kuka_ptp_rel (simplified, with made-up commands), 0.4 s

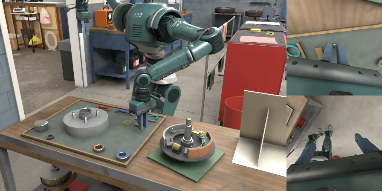R joints -4 123 21 131 -54 80 -135, 302 -286 1188, 0 0 -100, 0 -100 0, 110. L joints 59 89 -87 110 -101 64 129, 326 450 907, 0 0 -100, 97 26 0, 15. Torso joints 485. Base. Camera 810 1270 1444, -47 -79 -39, -86 51 0

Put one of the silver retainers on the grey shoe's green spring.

R: PTP_REL {A1 -0.11, A2 0.04, A3 0.01, A4 -0.05, A5 -0.02, A6 -0.05, A7 -0.03}
L: PTP_REL {A1 1.71, A2 8.77, A3 3.61, A4 -4.08, A5 8.01, A6 3.34, A7 -12.89}
L: GRIP(0.0)
